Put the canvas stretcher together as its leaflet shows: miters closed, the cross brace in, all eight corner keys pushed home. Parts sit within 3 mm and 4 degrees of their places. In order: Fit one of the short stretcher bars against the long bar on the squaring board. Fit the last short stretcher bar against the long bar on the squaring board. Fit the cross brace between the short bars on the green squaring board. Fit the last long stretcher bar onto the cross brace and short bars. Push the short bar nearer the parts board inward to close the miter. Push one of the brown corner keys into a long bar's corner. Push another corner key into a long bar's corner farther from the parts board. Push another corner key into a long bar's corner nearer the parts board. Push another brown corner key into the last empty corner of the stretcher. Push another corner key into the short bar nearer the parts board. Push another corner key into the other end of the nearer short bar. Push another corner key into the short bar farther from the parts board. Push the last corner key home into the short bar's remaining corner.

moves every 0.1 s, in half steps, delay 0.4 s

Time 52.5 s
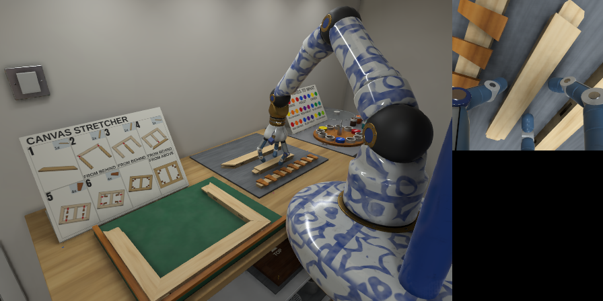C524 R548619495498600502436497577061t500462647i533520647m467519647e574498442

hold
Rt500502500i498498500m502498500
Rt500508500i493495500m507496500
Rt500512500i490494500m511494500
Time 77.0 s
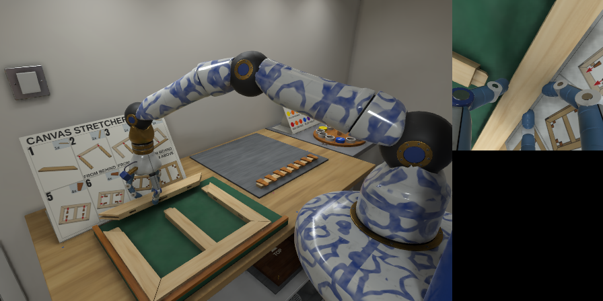C524 R441614428499600501433499575045t500465647i524515645m476515645e513520403

R496502493
R493498493
R493498493
R494498494
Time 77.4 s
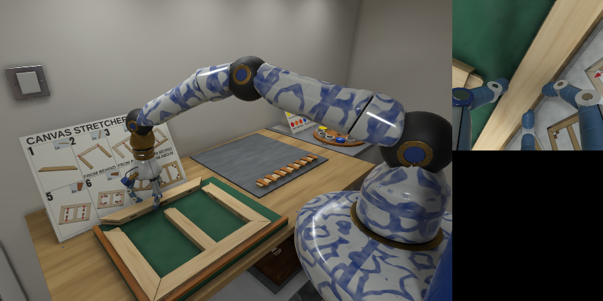C524 R441618428499600501433499575045t500465647i524515645m476515645e513522403

R495498496
hold
hold
R502500499i501490498m502490498
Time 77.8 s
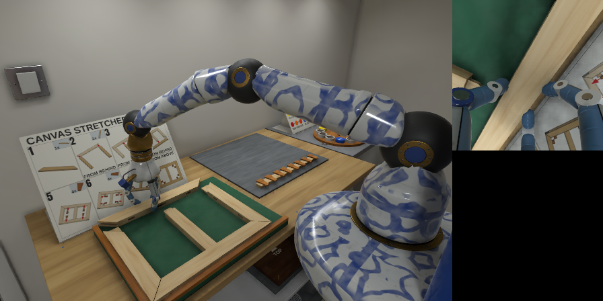C524 R440618426499600501433499575045t500465647i524515645m476515645e512523402

R506502501t500516495i492494496m510494496
R508500497
R509498492
R512498489t500515496i494491497m506491497
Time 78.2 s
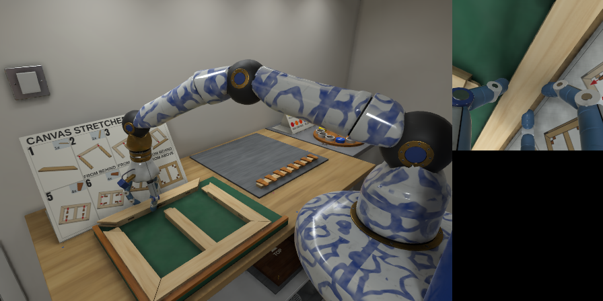C524 R440618426500600501433499575045t500464647i523515645m475515645e511524402

R512500489
R511498488
R512498485
R512498485
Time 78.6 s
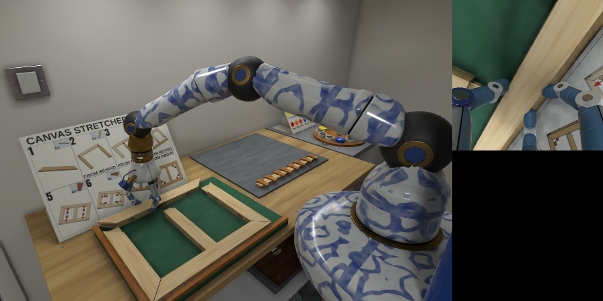C524 R441618425499600501433499575043t500466647i521517644m479517644e512521402

R513498487i497488498e509486506
R513500487
R512500482i499486497m505490497
R513498479
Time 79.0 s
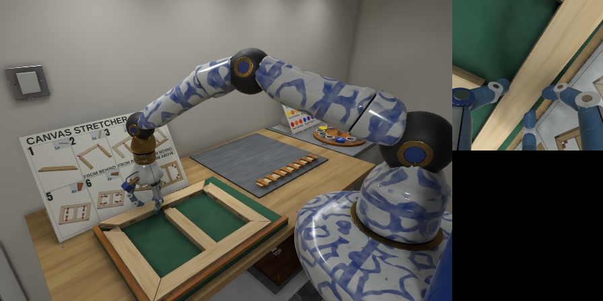C524 R443618423499600501434499575042t500466647i520518644m478516644e513517402

R513498479
R511496483i499484497m505490497
R508496487
hold
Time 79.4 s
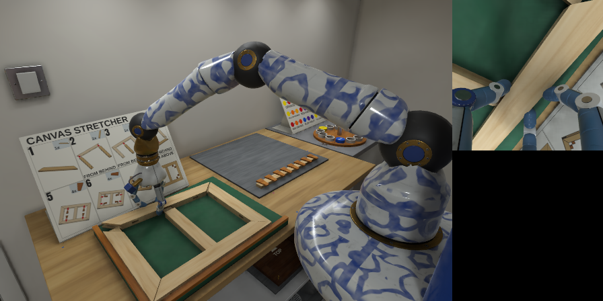C524 R446618421499600501434498575042t500468647i519520645m478517645e515514403

hold
Ri499485497m503490498
hold
hold
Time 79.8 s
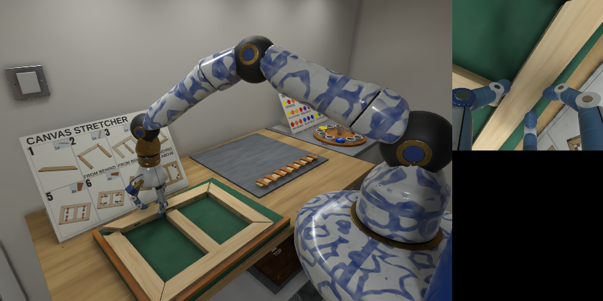C524 R447618419499600501434498575042t500467647i520519645m479517645e516512402

R499498498497502499500
R498498504497504499500
R496500505500504500500
R496500505500504500500i499486497m501490497
hold
R499502503
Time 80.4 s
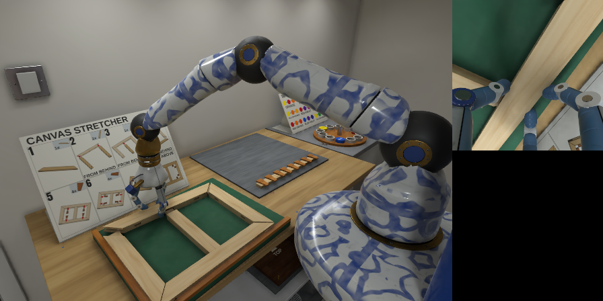C524 R447618419499600500435499576042t500467647i521518645m479517645e516512402

hold
R500500500i498488498m500491499
hold
hold
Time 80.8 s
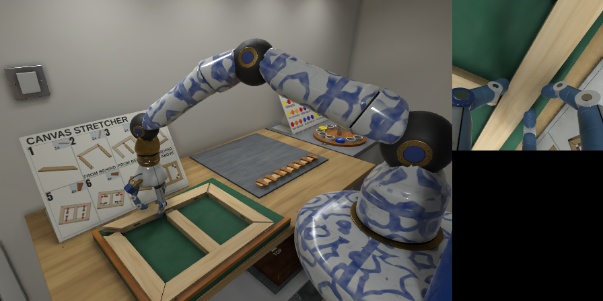C524 R447618420500600500436500577042t500465647i522515645m480515644e515513402

Ri498489497m499490498
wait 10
Rm498490499
hold
hold
R500500500
R500502500
R500502500
R500500500501502502500
hold
hold
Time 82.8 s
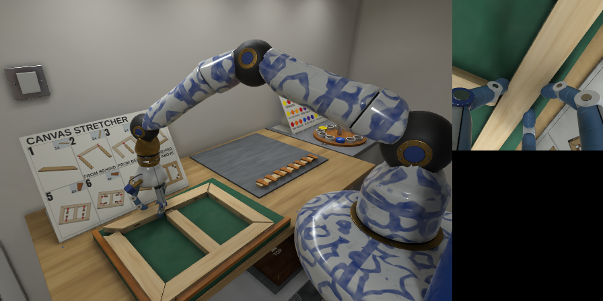C524 R447618420500600500436500577043t500465647i521515645m479515645e515514402

hold
R501500497500498500500
R502502496
R503502493500496500500
R504502492500496500500
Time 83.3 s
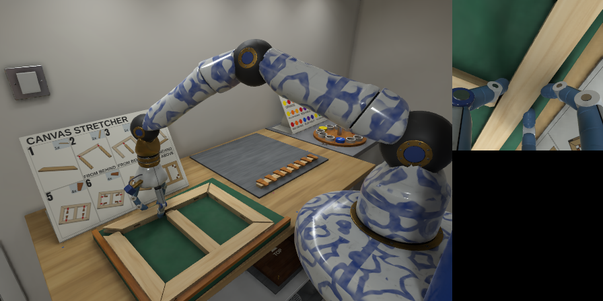C524 R447619420499600500437499577043t500465647i521515645m479515645e515514402

R506502491500496500500
R506500491500494500500
R506500491501494502500
R507502493501494502500
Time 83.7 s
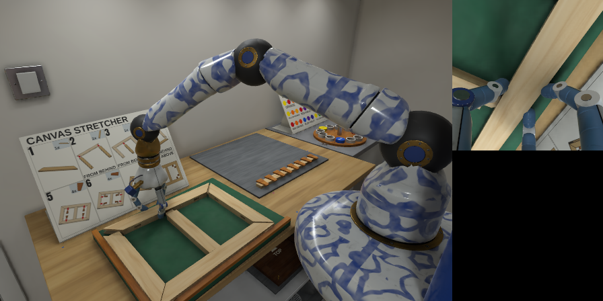C524 R447619419499600500435500576042t500465647i521515645m479515645e515513402

R507502493
R509500492
R508500490
R507500493500500500500
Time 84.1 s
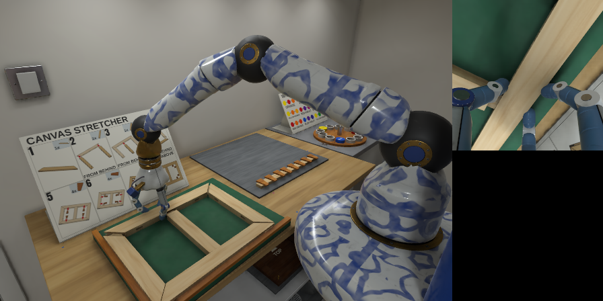C524 R448619417499600500432499573043t500465647i521515645m478515645e516512402

R504500495
hold
hold
R502500499
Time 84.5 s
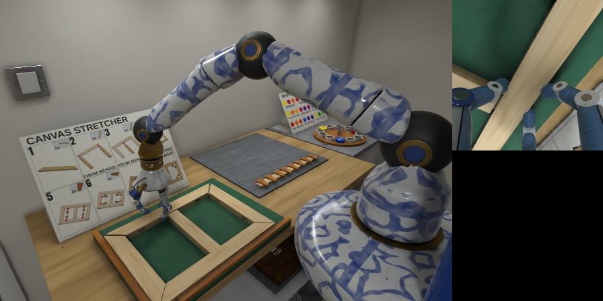C524 R450619415499600500431499572043t500465647i521515645m479515645e517510402

R502502499500500500500i494494497m506493497
Rt500510497i498496499m502496499
R500500500t500500499i509501501m491501501
Rt500491500i516506502m483506502
Rt500490500i517506502m482506502
Rt500492500i513505501m486505501
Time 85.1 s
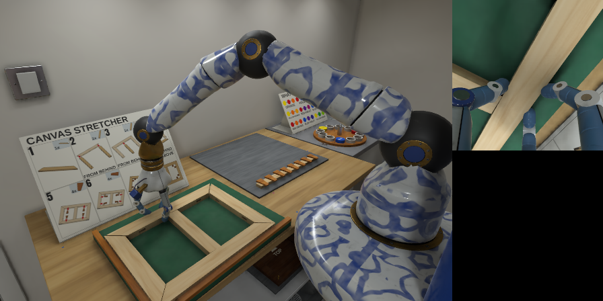C524 R450619415500600500431500572042t500465647i521516645m479516645e517509401

Rt500497500i505502500m495502500
Ri501500500
hold
Rt500501500m501499500
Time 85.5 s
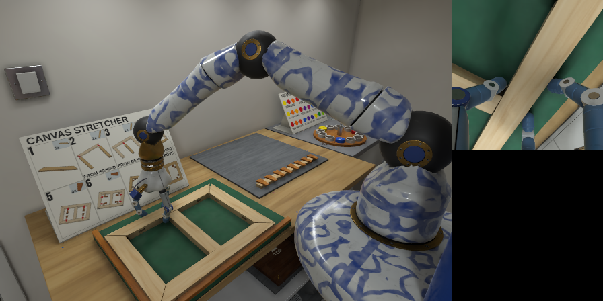C524 R450619415500600500431500572065t500458647i534521647m466521646e517509401

hold
R500498500
R500496500
R500494500
R500490500
R500478500
R501468502
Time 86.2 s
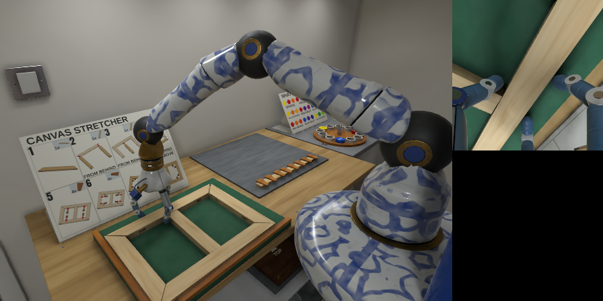C524 R450619415499600500431499572073t500456647i539522647m462522647e517509401

R504464502
R511468502500498500500
R538476506502490499500
R570484511502482499500
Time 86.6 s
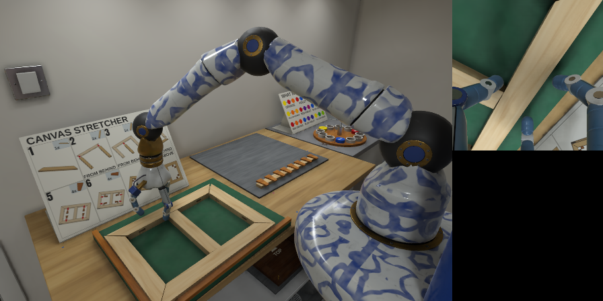C524 R450615415499600500431499572072t500456647i539522647m462522647e517508401

R593490517500476500500
R603498518499474498500
R604502519501474497500
R606504518501474497500e563464523
